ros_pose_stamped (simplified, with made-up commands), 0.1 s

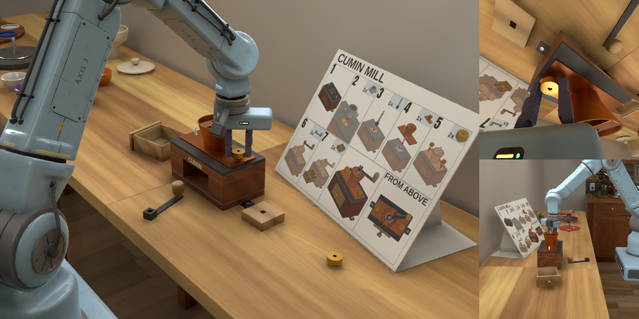R 539 133 114, 1 1 -100, -76 65 0, 26. Base. Camera -148 -772 672, 55 70 -45, 79 -61 1
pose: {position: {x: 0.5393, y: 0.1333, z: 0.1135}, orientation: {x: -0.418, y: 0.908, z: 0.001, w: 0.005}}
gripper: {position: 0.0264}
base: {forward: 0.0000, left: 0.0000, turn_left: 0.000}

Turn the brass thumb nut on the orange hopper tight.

pose: {position: {x: 0.5452, y: 0.1376, z: 0.1115}, orientation: {x: -0.177, y: 0.984, z: 0.004, w: 0.003}}
gripper: {position: 0.0000}
